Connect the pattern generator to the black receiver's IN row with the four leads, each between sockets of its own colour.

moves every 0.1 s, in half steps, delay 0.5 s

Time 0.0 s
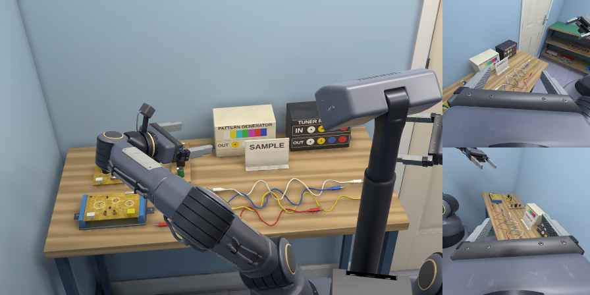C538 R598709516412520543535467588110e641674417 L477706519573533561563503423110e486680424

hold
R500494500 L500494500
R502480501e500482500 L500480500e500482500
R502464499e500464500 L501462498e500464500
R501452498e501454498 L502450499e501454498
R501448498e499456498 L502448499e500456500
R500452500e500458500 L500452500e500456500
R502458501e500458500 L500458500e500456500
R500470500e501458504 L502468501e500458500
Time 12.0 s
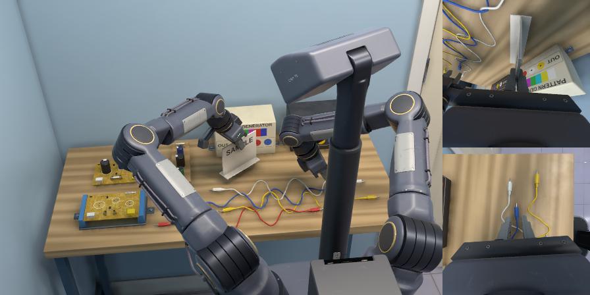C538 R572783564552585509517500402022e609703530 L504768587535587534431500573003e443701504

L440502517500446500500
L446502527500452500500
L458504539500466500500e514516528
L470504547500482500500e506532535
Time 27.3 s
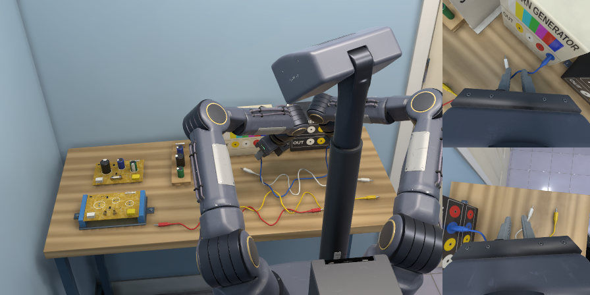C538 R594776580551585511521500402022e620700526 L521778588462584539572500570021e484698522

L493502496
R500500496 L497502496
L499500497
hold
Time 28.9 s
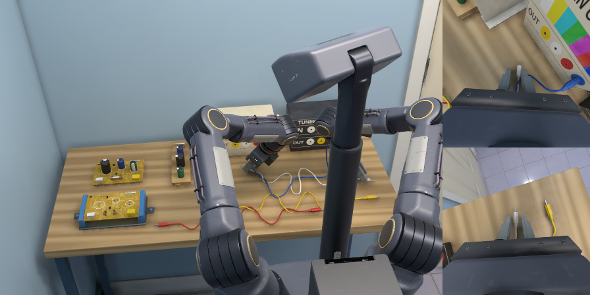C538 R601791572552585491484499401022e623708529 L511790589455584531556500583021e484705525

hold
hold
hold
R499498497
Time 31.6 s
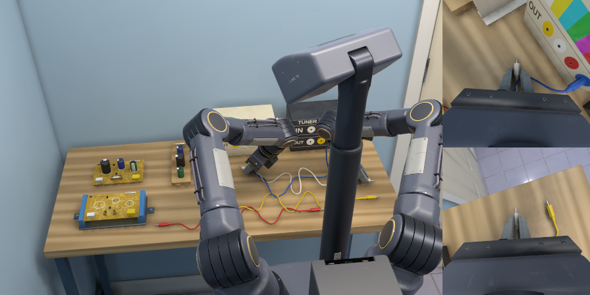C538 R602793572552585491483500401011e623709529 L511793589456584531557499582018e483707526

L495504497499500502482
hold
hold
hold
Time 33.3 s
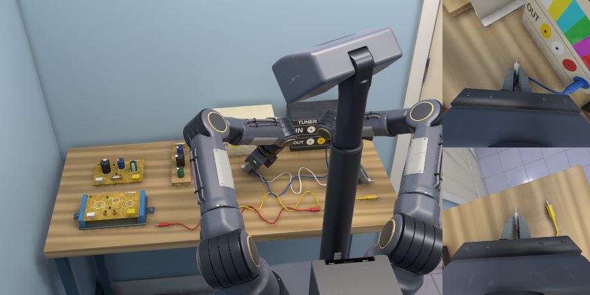C538 R602793572552585491483500401011e623709529 L510793590456584531557499582015e484708526

L507434495e499474490
L505450498
L500468500
L500486500
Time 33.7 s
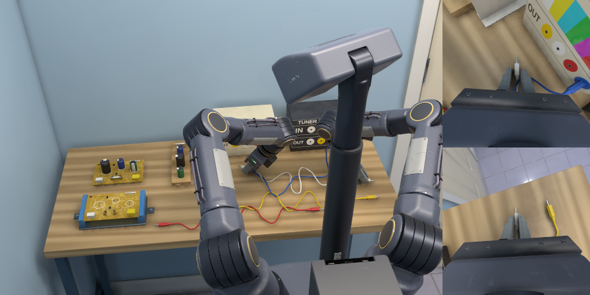C538 R602793572552585491483500401011e623709529 L510792590455584531556499583020e483707525

L500494500
L501496498
hold
hold
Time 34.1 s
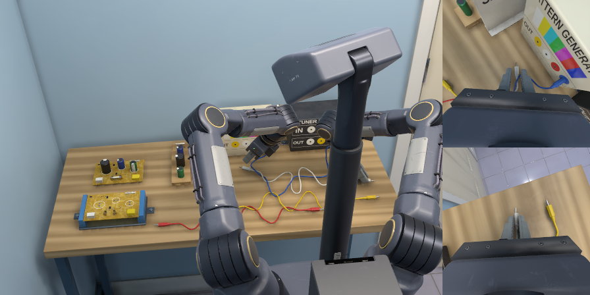C538 R602793572552585491483500401011e623709529 L511780589455584531556500583020e483701523

hold
L491506504500494500500
L484512507500488500500
L484522509500486500500
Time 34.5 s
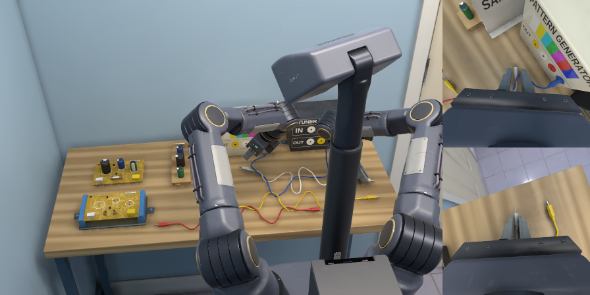C538 R602793572552585491483500401011e623709529 L511778590455584531556500583020e483700523

L489528508500488500500
L494536503
L498540499
L502540496
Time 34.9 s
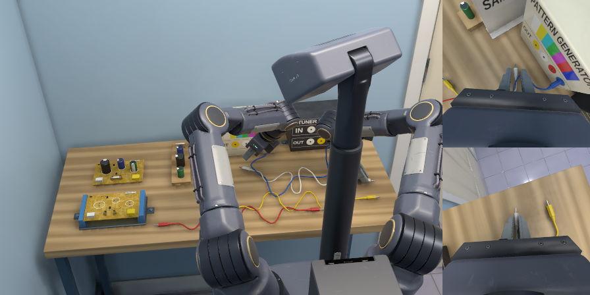C538 R602793572552585491483500401011e623709529 L510779590454584529554500584020e483701523

L505532496
L506524494
L508516493
L506508494
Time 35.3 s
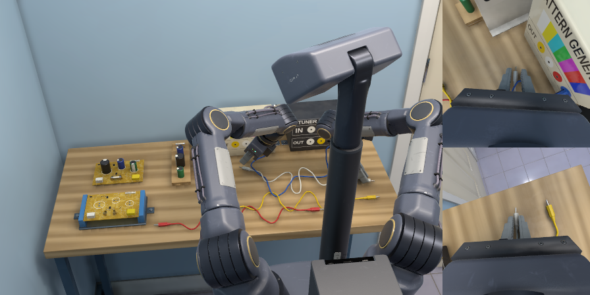C538 R602793572552585491483500401011e623709529 L508786592452584526548500588020e485705525

L502502496
hold
L498498499500500500480
hold
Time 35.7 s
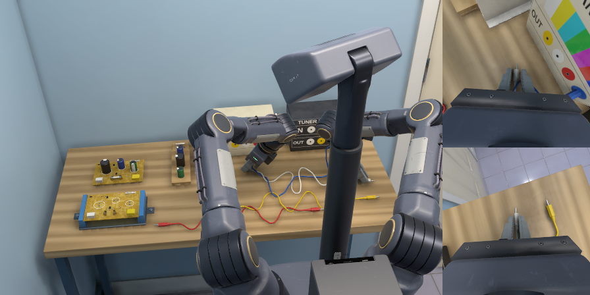C538 R602793572552585491483500401011e623709529 L509792591452584526548500588020e486709527

hold
L501500498
hold
hold
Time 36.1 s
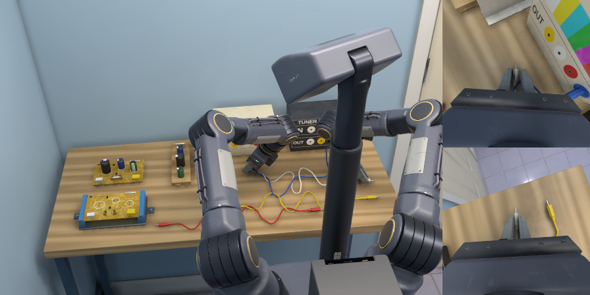C538 R602793572552585491483500401011e623709529 L510793591452584526548500588020e487709527

hold
hold
R499490497500496500500 L499494497500502500500
R500472500500488500500 L501488498500506500500e489500499
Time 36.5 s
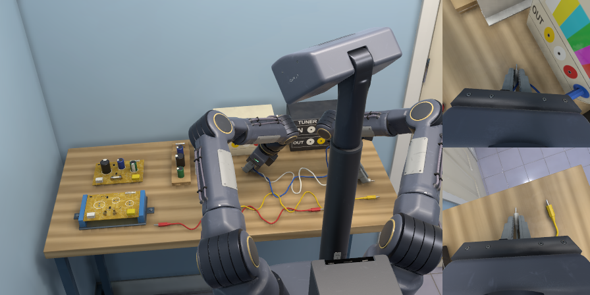C538 R602793572552585491483500401011e623709529 L510793591452584526548500588010e487709527

R498452504500472500500e510472485 L500480500501514498500
R492444507500458500500e512466482 L500476500501522498500
R482444513500448500500e509462480 L502474501500530500500
R471450520500444500500e502466483 L502476501500532500500
R460460526500442500500e497476489 L501476503500532500500
R451468530502440501500e495482493 L501474503500534500500
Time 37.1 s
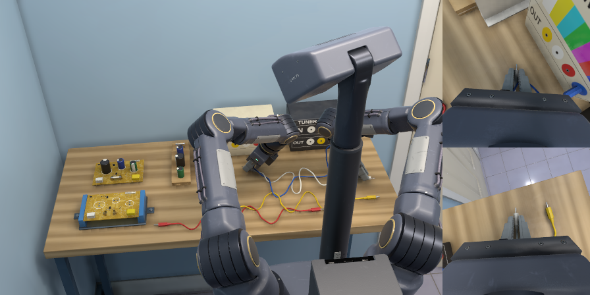C538 R602789572553585494489500401011e623707528 L510792591453584528551500586010e486709527

R447476530502442501500e496490495 L502476501500534500500
R447478530500442500500e496494498 L501476498500532500500
R445478529500442500500e498496499 L501476498500532500500
R444480531502442501500e501498498 L500476500500532500500
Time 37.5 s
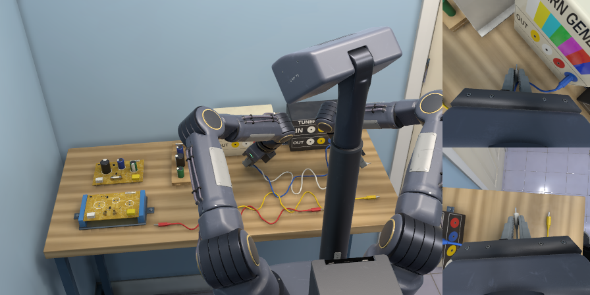C538 R598778576551585514528499404011e625699524 L510787592460584537568500573010e481704524

R442480530502442501500e503500499 L501482507501532498500
R442480530502442501500e504504500 L498486512501532498500
R444482531500442500500e506506501 L499496515500532500500
R448486533500440500500e509514505 L502504517500534500500
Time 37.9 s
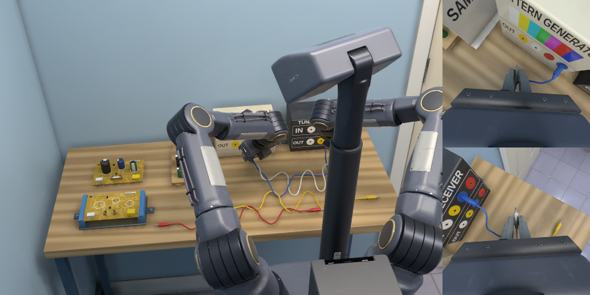C538 R587773583540585534565499424011e624696523 L511782592470584546584500555010e475700521

R457498536502442501500e512522507 L504510518500532500500
R468510537502448501500e516530509 L502510517500528500500
R481514531502460501500 L500506512501522498500
R490512522500472500500 L501504507501516498500
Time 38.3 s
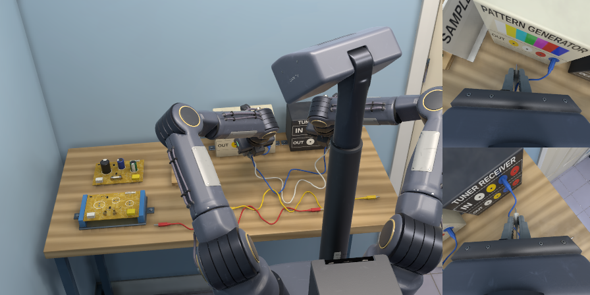C538 R574769590522585548591500458011e625695522 L511779594482584552594500533010e468697517

R497508514500486500500 L500504504
R500508509500494500500 L501504507
L500504504
R500500500
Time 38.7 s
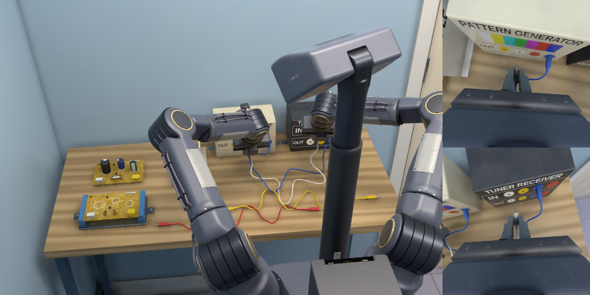C538 R566770598502585553600500497011e627699523 L511781598493584554599500512010e464700517

hold
hold
hold
R500500509 L499498511
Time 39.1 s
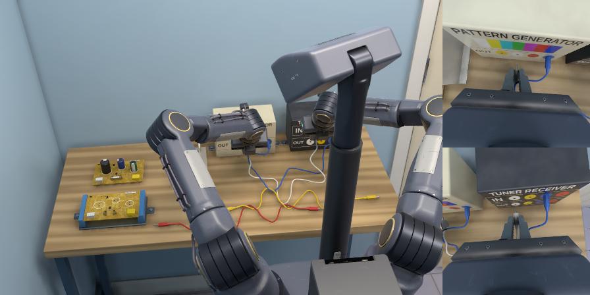C538 R565772601496585553600500507011e628703524 L511782600497584554600500507010e462701517

R497500521 L499498522
R496500523 L498498524
R498498517 L499498518502502501500
R499496513 L498498512
R500498512 L499498511
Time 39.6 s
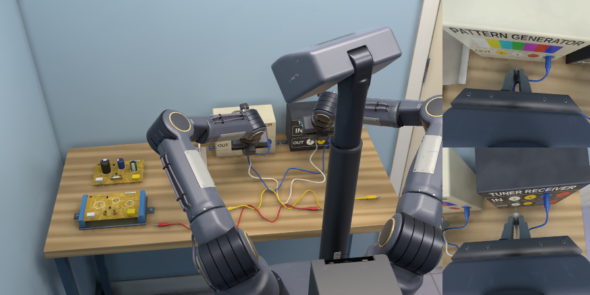C538 R565772601496585553600500507011e628703524 L511782600497584554600500507010e462701517

R499498511 L498498512
R499498513 L499498513
R499498513 L499498511
L500498509
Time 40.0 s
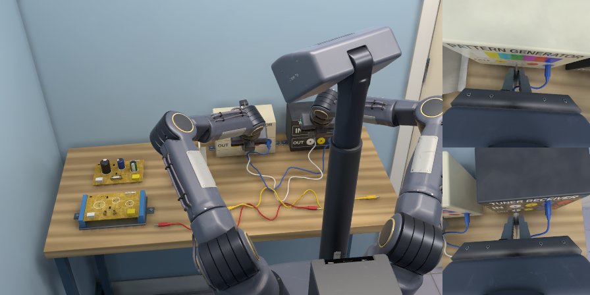C538 R565772606496585553600500507011e626705526 L511782605497584555600500506010e464704519

R501498507
hold
hold
L499498502
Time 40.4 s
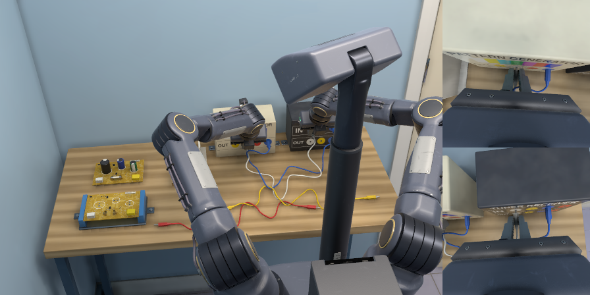C538 R565772608496585552600500507011e625706527 L511782607497584554600500506010e465705520

L500498500502500501510
L501498498502500501507
hold
hold
L500498500
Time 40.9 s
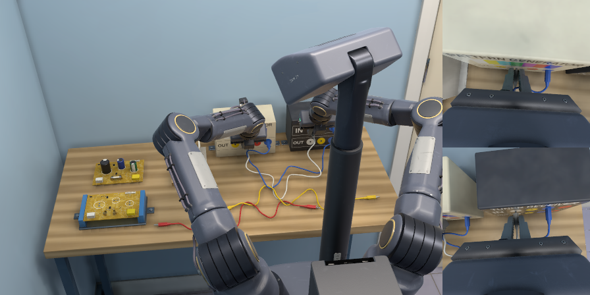C538 R565772608497586552600500507011e624706527 L511782608497584554600500506010e465705520

hold
L499500497
L500500491
L500498484
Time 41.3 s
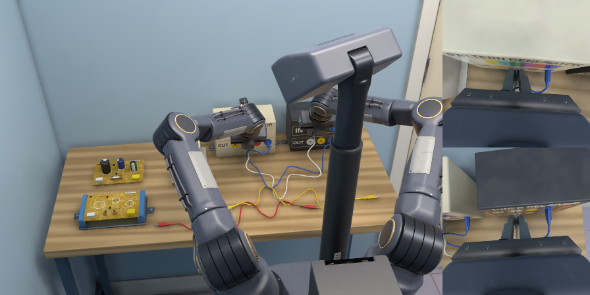C538 R565772608497586552600500507011e624706528 L511782608496584555600500506015e465705520

L501498487
hold
hold
L499498497500500500482
hold
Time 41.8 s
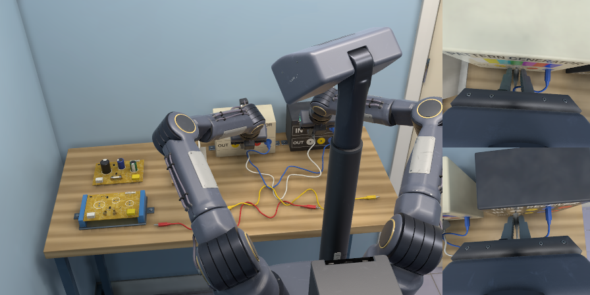C538 R565772608497586552600500507011e624706528 L511782607496584555600500506017e465705520

hold
hold
hold
hold
hold
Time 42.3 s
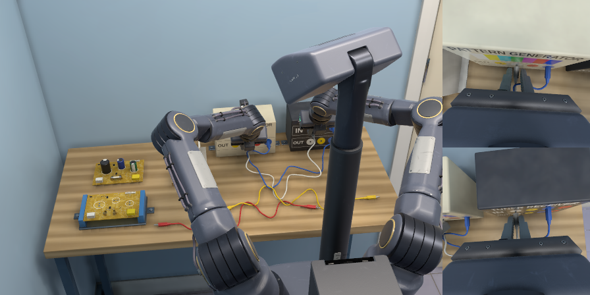C538 R565772608497586552600500507011e624706528 L511782606496584555600500506017e465704519

hold
R500498509 L500500504
R500498512 L499500511
R499498518 L500500516
R499498522e493514508 L498500520
R498498524e497514505 L498500520
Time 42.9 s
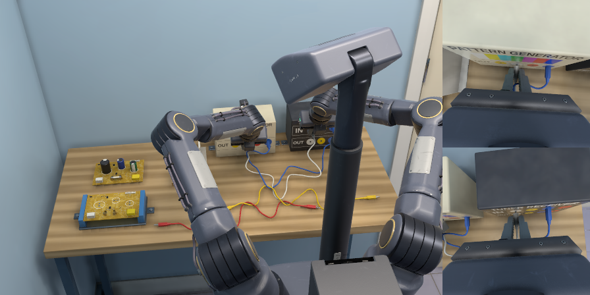C538 R565772608497586552600500507011e624706527 L511782605496584555600500506010e465704519

R500496525 L499500518503500499500
hold
hold
hold
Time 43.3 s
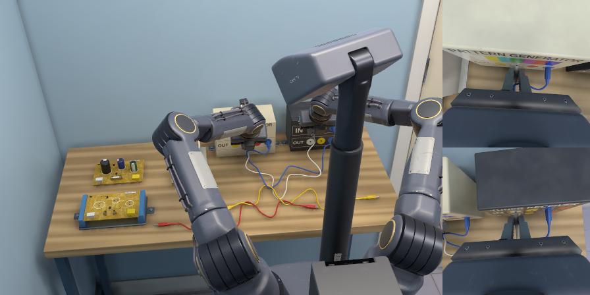C538 R565772609497586551600500507011e624707528 L511782606496584554600501506010e465705520

R501498507 L498500508
R501498498 L498500499
R500498496 L500500496
R500498496 L500500496
hold
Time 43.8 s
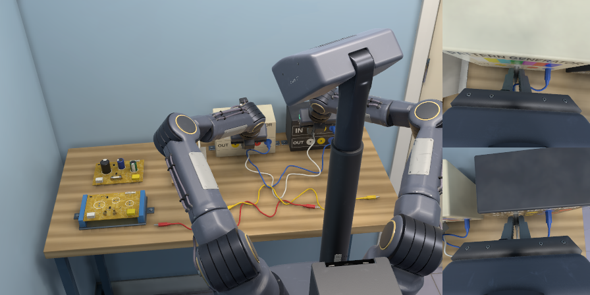C538 R564772610497586550600500507011e623708529 L511782607496585553600500507010e466705520

hold
hold
R500498496
R501498494
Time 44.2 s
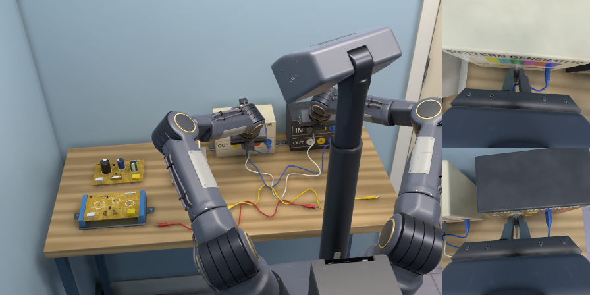C538 R564772610497585552600500507011e624707528 L511782607496584554600500507010e465704520

hold
R499498493
hold
hold
R500498496 L501500498
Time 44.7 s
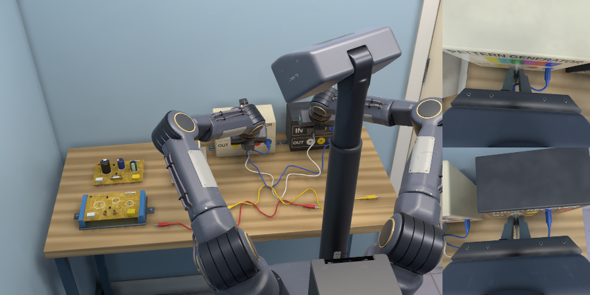C538 R564772610496585553600500507011e624707528 L511782607496584555600500506010e465704519

R499498497500500500511 L499500502500500500511
hold
hold
R499498497 L500498500
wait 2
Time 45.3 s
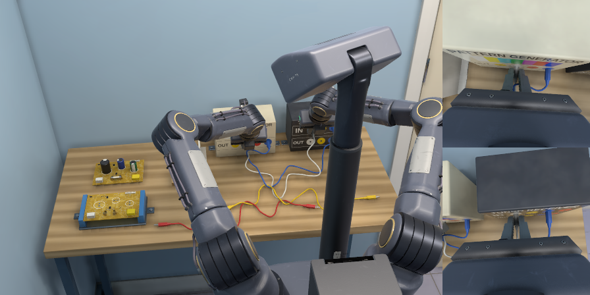C538 R564772610496585553600500507011e624707528 L511782607496584555600500506010e465704519

R501496498 L501496498
R500482491 L502486492e493500496
R502466480500502500500 L501472485500498500500
R503458465500510500500 L498462474500486500500
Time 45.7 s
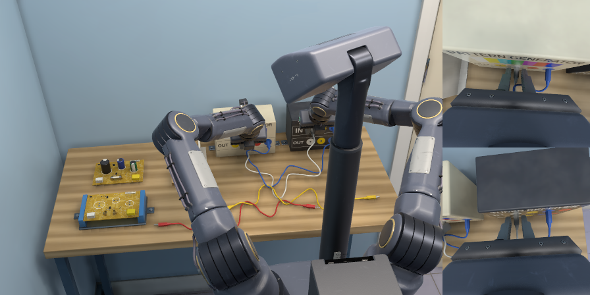C538 R564772610496585553600500507022e624707528 L511782607496584555600500506021e465704519

R507460454500522500500 L497460464498472499500
R510472444498534499500e493468487 L496470454498456499500
R514488437498542499500 L495482447497444501500
R520502435497546501500 L495492443497438501500
R528510436500546500500 L493498439498438499500e534490505
